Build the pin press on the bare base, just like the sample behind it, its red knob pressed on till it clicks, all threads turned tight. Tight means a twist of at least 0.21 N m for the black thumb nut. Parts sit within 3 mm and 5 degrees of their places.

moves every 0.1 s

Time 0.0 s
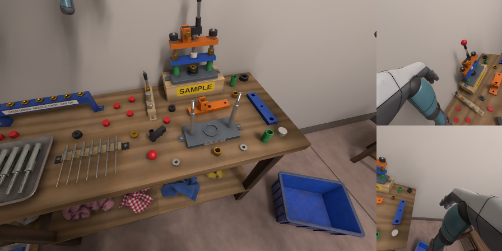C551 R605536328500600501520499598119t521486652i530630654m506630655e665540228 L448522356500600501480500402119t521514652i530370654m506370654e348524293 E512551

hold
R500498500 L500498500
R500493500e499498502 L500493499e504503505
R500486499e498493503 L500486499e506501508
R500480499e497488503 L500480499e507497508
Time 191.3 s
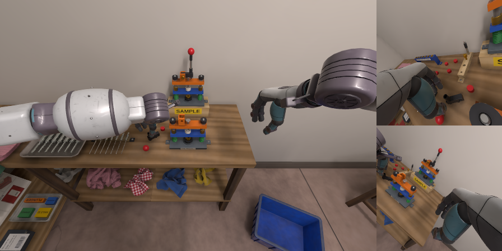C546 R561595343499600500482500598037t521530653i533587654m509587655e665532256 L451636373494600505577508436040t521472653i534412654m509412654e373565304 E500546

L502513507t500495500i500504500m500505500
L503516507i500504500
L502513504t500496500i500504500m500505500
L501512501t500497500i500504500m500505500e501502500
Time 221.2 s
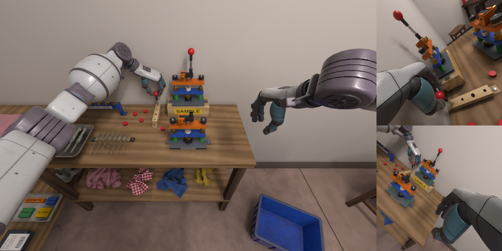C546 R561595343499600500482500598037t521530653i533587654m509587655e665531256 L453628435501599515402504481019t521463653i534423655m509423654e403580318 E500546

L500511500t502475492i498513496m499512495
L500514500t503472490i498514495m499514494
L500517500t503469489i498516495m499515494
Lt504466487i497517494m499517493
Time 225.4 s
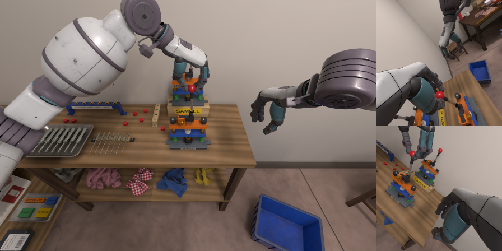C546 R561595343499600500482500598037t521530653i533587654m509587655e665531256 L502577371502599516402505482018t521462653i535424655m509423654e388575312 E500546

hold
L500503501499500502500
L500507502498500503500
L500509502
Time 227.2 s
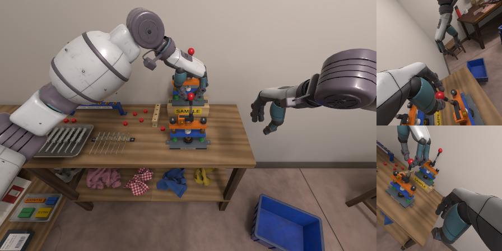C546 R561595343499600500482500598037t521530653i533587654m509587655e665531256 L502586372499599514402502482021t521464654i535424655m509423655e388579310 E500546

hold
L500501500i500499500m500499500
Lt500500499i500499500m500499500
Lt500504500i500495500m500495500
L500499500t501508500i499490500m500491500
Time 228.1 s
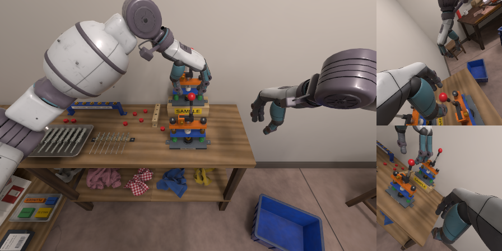C546 R561595343499600500482500598037t521530653i533587654m509587655e665531256 L500579370499599514402502482053t521478653i534405655m509404655e388576311 E500546

L472488474
L460494463
L452501457
L452504457e450499458
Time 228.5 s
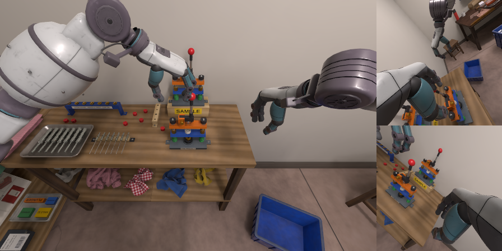C546 R561595343499600500482499598037t521530653i533587654m509587655e665531256 L485577355500599515402502482059t521481653i534403655m509402655e374576301 E500546

L460505464
L471505474
L484504486
L494502496499500501500
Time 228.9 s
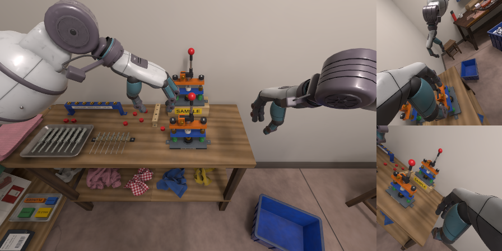C546 R561595343499600500482499598037t521530653i533587654m509587655e665531256 L474578346500599514402503482059t521481653i534403655m509402655e360575289 E500546

hold
hold
hold
hold
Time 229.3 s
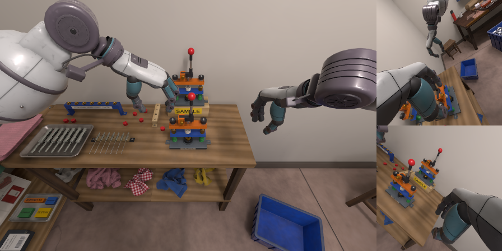C546 R561595343499600500482500598037t521530653i533587654m509587655e665531256 L474578346499599514402502482059t521481653i534403655m509402655e361575289 E500546

hold
hold
hold
hold
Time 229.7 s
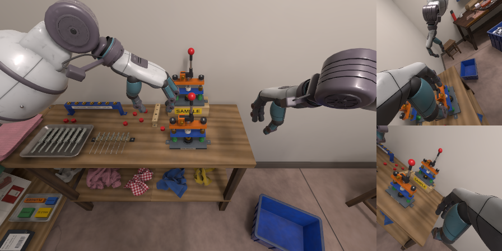C546 R561595343499600500482500598037t521530653i533587654m509587655e665531256 L474578346499599514402502482059t521481653i534403655m509402655e361575289 E500546

hold
hold
hold
hold
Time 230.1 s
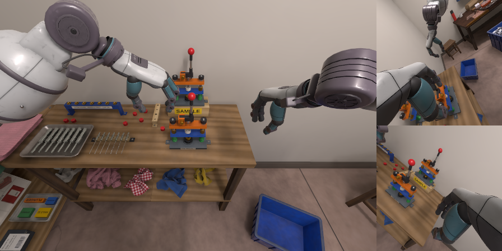C546 R561595343499600500482500598037t521530653i533587654m509587655e665531256 L474578346499599514402502482059t521481653i534403655m509402655e361575289 E500546

done
